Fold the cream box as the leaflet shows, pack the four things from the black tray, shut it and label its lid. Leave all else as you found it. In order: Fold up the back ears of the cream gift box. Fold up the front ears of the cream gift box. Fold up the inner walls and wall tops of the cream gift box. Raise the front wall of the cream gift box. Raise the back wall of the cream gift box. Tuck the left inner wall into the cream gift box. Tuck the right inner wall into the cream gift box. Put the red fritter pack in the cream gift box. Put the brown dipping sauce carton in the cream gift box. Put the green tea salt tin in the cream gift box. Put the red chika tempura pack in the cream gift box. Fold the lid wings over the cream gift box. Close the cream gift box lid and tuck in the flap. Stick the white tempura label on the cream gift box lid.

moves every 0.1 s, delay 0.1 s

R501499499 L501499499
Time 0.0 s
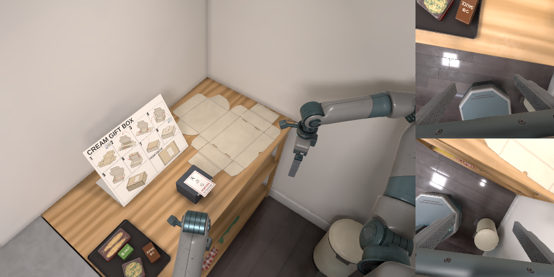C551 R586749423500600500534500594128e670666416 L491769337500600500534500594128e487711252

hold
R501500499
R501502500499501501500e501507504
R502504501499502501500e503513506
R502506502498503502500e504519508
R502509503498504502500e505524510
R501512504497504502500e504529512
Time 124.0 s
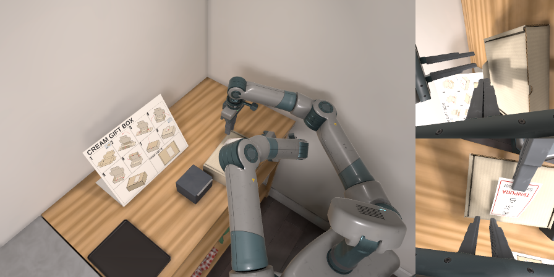C551 R524764477494600503446500416022e607712452 L535760455425547547539588475000e523688383

R489526480 L511524493e502528509
R494524489 L508522494e498531509
R497521494 L506521495
R498512497 L502514496
hold
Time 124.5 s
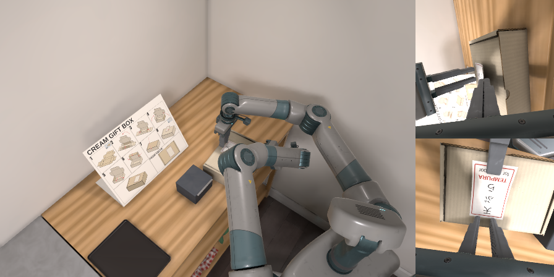C551 R517775467494600503446500416022e604718451 L539771453425547547539588475000e523699387

R500502498
hold
hold
L503494496499500499514
L508491493498501496500
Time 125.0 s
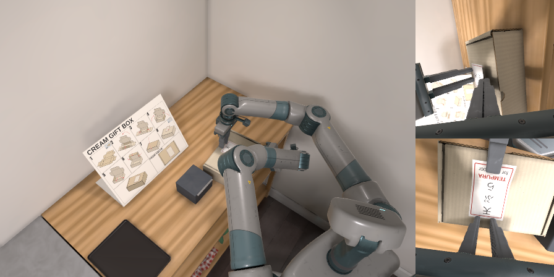C551 R517777467494600503446500416022e604719451 L539774453425547547539588475000e523701387

L519492486498505491500
L528498480498509486500
L529511480499512484500
R500501499 L524522482500513484500
L514531489501510489500
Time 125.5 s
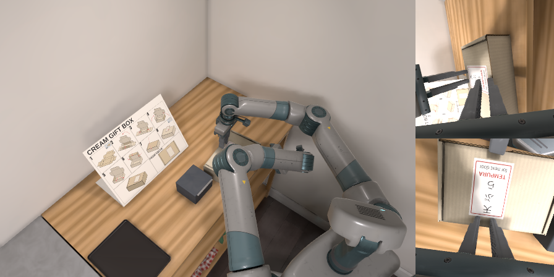C551 R517777466494600504446500416022e604719451 L547773447437557552549582469014e517698386

R501501498 L504533496501505494500
R509502493 L500525499
R517502488
R525502483 L498503500
R527502482500500500500e527502506 L498500500
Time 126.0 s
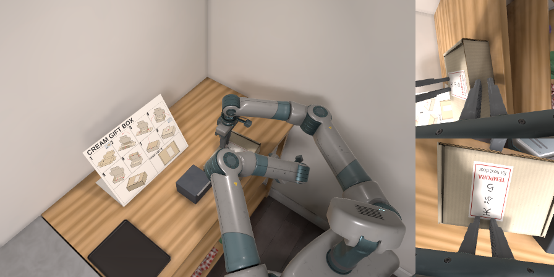C551 R518777466494600504446500416022e607719452 L551785445448563558554577465014e513705387

R528502481e527500505
R527502482 Le499497499
R527502481
R527502482
R527502481
